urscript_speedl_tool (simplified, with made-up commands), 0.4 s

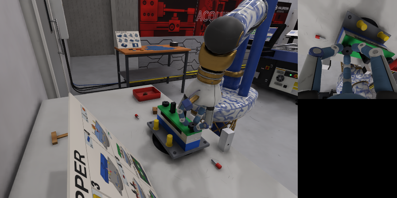R 137 268 391, -7 99 15, -33 -17 93, 22, tips 0 -19 146, 16 10 147, -17 9 147. Base. Camera 394, 1 44 90, 100 -2 0

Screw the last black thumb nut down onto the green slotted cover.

speedl(in_tool([0.001, -0.001, 0.001, 0.01, 0.01, 0.49]), a=5)
rq_move(212)
set_thumb([0.000, -0.012, 0.003])
set_index([0.022, 0.005, 0.008])
set_middle([-0.025, 0.016, 0.011])
set_base([0.000, 0.000, 0.000])
